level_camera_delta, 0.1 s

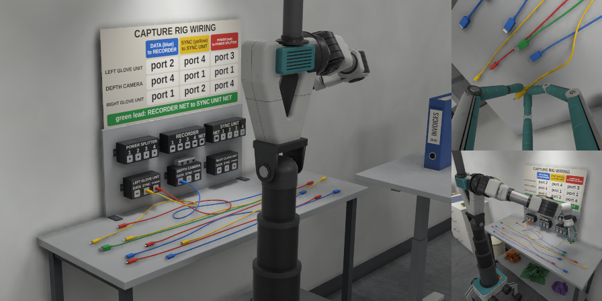R 214 735 2615, 21 96 17, -93 14 35, 5, tips 0 -13 198, 4 5 196, -5 5 197. Base. Camera 843, 0 26 97, 100 -1 0

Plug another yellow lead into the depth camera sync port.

R447491479500478500509t500519493i483488491m520486490
